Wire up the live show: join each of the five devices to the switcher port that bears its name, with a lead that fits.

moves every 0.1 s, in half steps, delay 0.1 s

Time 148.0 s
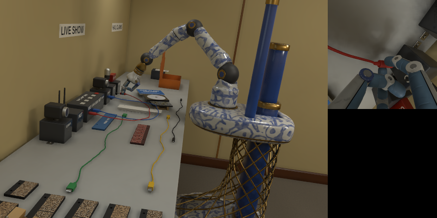C516 R457621733454589509413454514021t500528602i511506646m488507647e547514715

hold
hold
R496498502
R494496503
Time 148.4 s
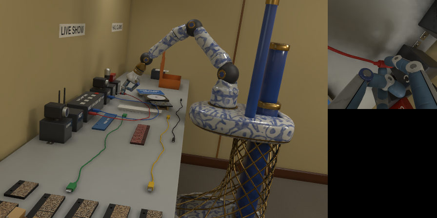C516 R456621732455589509412454514021t500528602i511506646m488507647e547514714

R492498502e501508510
R490498501e499510509
R488500500e495508504
R487500499e493508500
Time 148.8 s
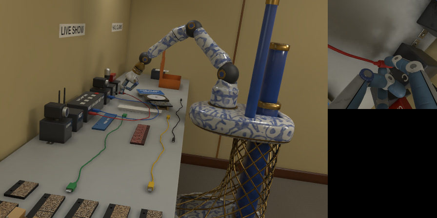C516 R455621733455589509412454514021t500528602i511506646m488507647e547516716

R488500500e493508500
R490502501e493508500
Re495504501
R497502501
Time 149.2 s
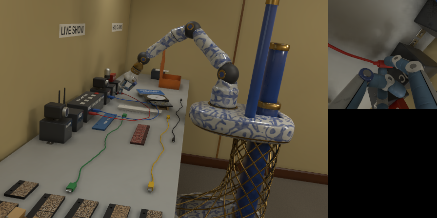C516 R452621733455589509412454514021t500528602i511506646m488507647e545517716

hold
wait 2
R500500500
R502500501
hold
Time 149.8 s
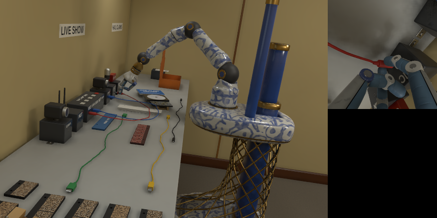C516 R452621733455589509413454514020t500528602i511505646m488507647e545517716

hold
R501500498
hold
Ri507504500m494503500
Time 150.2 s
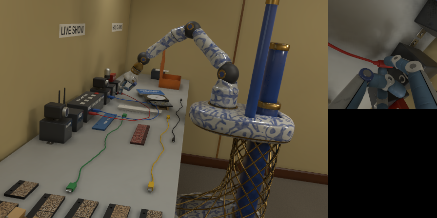C516 R452621733455589509413454514020t500528602i511505646m488507647e545517716

Ri513507500m490506500
Ri513507498m487508499
Ri507504500m494503500
Ri499500501m501499500
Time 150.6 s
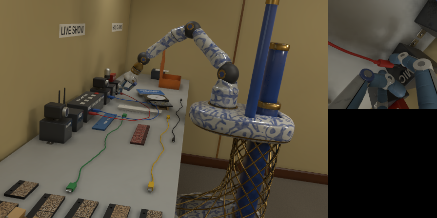C516 R452621733455589509412454514036t500528602i522511645m478513646e545517716

Ri496499502m504498500
hold
Ri497499500m502499500
hold
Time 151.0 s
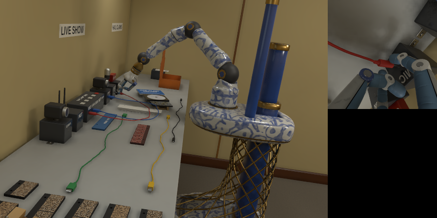C516 R452621733455589509412454514032t500528602i519511647m481511647e545517716

hold
R515508502499494506500
R527514505498490511500
R521510503
R507504500
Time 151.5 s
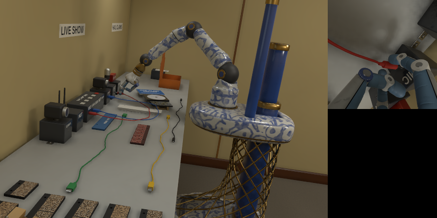C516 R455623733451587507414451511031t500528602i519511646m482511647e548517718

hold
hold
hold
R500500500500498500500i492495500m508495500
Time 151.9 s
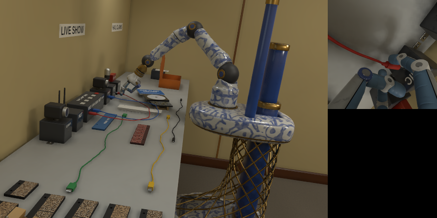C516 R456623733450587507414450511031t500528602i519511646m482511647e549517719

Ri485492497m514492497
Ri485492497
Ri482490494m512493496
Ri480491492m520491492
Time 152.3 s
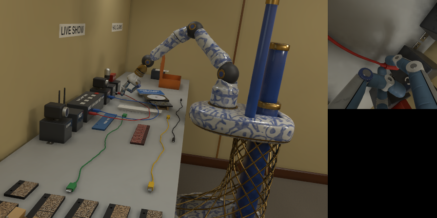C516 R456623733450586506414450510022t500528602i513506647m488506647e549517719

R502500501m521492490
Rm521494490
Ri484499493m515498493
Ri484501494
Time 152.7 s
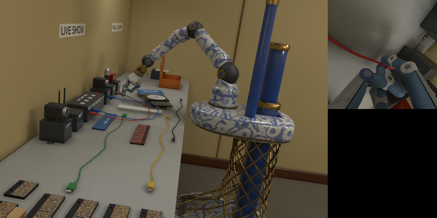C516 R456623733450586506414450510015t500528602i509500647m492501647e549517719

hold
hold
R497494501
R496490500
R494488499
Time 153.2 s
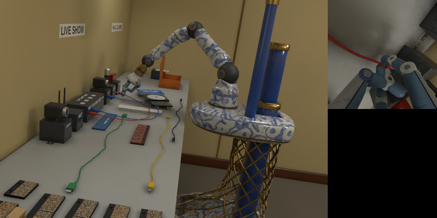C516 R456622734450587506414450510015t500528602i509500648m491501647e549517719

R491490499
R493494500
hold
hold
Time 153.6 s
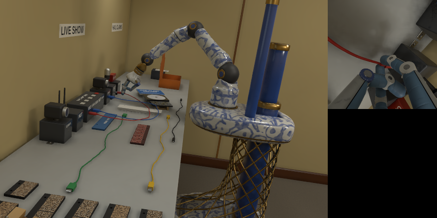C516 R455621733450587506414450510015t500528602i509499647m491500647e549517719

R488498500
R481496500
R478498501
R478500501
R476498502
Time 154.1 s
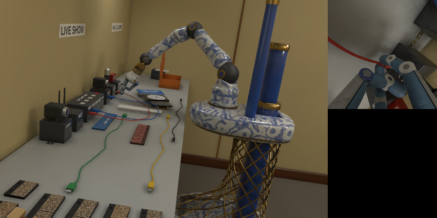C516 R453621733451587506414450510015t500528602i509497647m492498646e548518719

R473496503
R473498503i485508496m514505495
R468498502i484509496m515506495
R466498503
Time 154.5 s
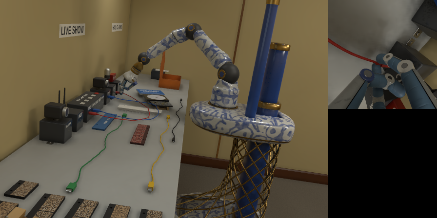C516 R451620734451587506414451510020t500528602i509490645m492491644e546520719

R466498503
R477500503
hold
hold
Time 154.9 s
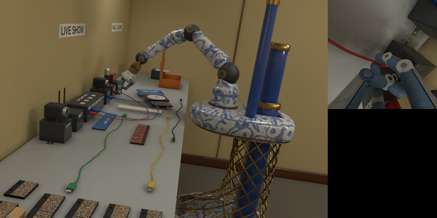C516 R447620734451587506413451510023t500528602i510488644m493489642e545522719

hold
R496500500
R507502500
R514504499
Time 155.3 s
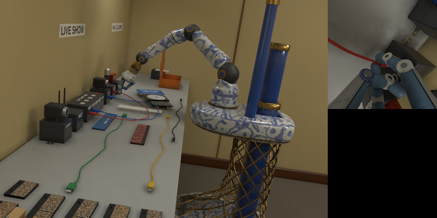C516 R448620734451587506414450510019t500528602i510491646m492492644e545520719

R517504499
R512502500
Rm515500493
Ri483500492m515498492
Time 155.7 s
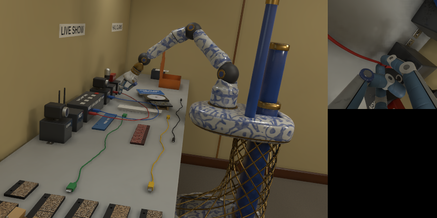C516 R451621734450586506414450510015t500528602i509500648m492500647e547519719

R502500501m515497492
hold
Ri482499492
Ri513507499m487507499
hold
Ri513507499m487507499
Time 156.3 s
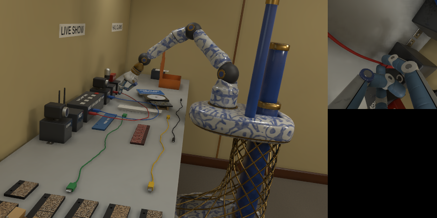C516 R451621734450587506414450510020t500528602i513502647m489503645e547519719

Ri515509499m486508500
Ri506507500m493506501
Ri500505500m498504501
Rm502502501
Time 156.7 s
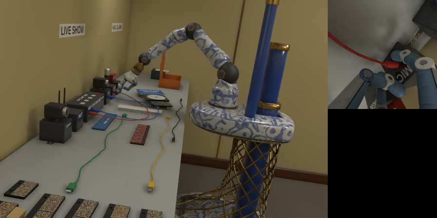C516 R451621734450587506414450510041t500528602i527512647m475511646e547519719

Ri497501500
hold
hold
R508480495500502500500
R516460484500506500500
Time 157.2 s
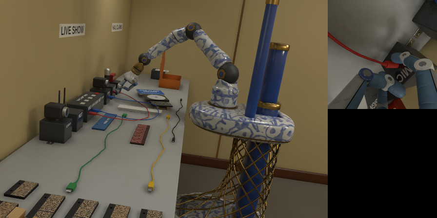C516 R451621734450586506414450510039t500528602i523513647m477513646e547519719

R523454458500520500500
R525464431503532499500
R522476415504538498500
R520484412504540498500
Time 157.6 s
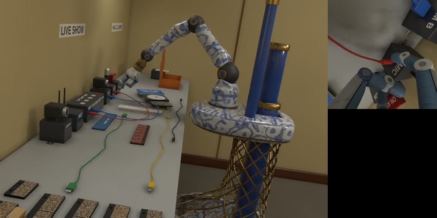C516 R455613725451586513416450521038t500528602i523513647m477513646e547507705

R517492412504540498500
R512496412504540498500
R511498411504540498500e486498382
R512502409504542498500e490506399
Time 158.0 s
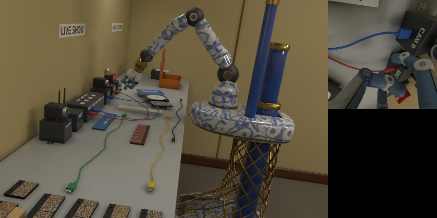C516 R459611705459587529426450546038t500528602i523513647m477513646e541500670

R511504411504540498500e492512412
R511504411504540498500
R511504411502540497500
R511504411502540497500
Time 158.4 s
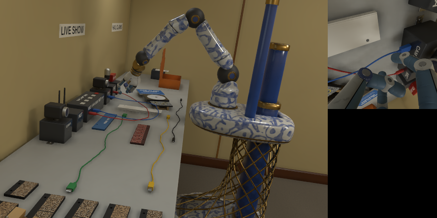C516 R462612686471586541442450565038t500528602i523513647m477513646e539503653

R510506413502538497500
R508506412501538498500
R507504414501540498500
R509504415502540497500
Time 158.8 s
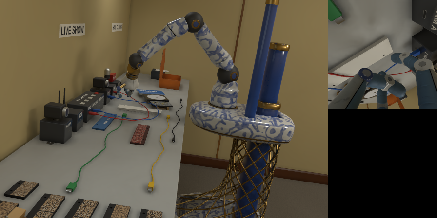C516 R464613667485587548462450578038t500528602i523513647m477513646e537509641

R509506415500538496500
R508506416499536497500
R507504430501530498500
R505502447501522498500
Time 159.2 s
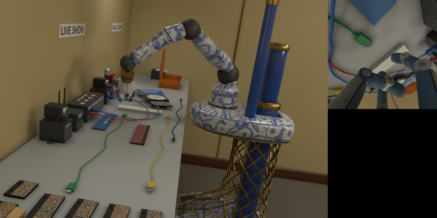C516 R466614651500587550482451585038t500528602i523513647m477513646e534516634

R504502474
R500500493
hold
hold
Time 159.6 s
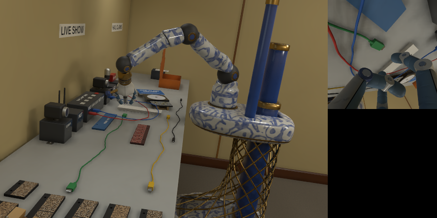C516 R467614644505586550490450586038t500528602i523513647m477513646e532520631

hold
hold
Rt500490522i505503500m503499500
Rt500475536
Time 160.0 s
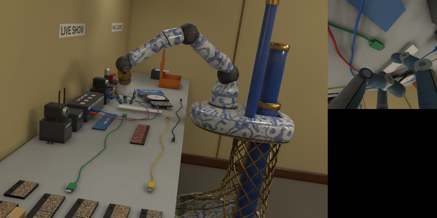C516 R467614644505586550490451586038t500528603i523513647m477513646e532520631

R502500501500502500500t500469532
Rt500467521i501501500
R500500500t500477511
hold
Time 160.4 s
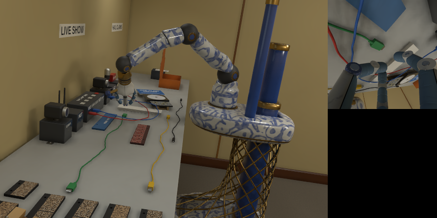C516 R467614644506586550490451586024t500496640i528516647m480512646e532520631

hold
Rt500498501
hold
hold
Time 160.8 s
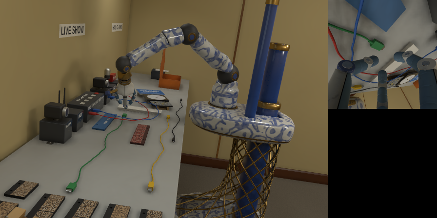C516 R467614644506586550490451586032t500483646i528516647m480512646e532520631

R502510501485500503500
R504522505470498503500
R506526506465498505500
R505526503463500504500
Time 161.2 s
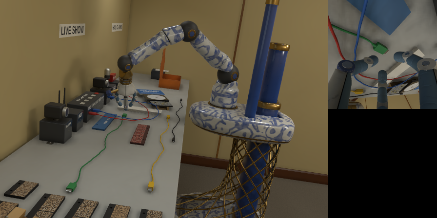C516 R468619644503594535491465593032t500483647i528516647m480512646e532516637

R505528503460500504500
R503528506459500503500
R503526506463498504500
R502524504470498503500
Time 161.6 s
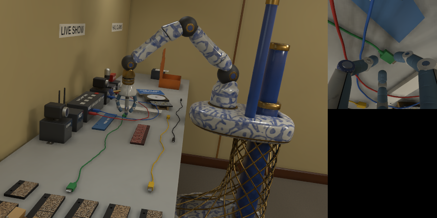C516 R468624644501599511491489599032t500483647i528516647m480512646e532512647

R501522503481500500500
R501520503
R500512500
hold
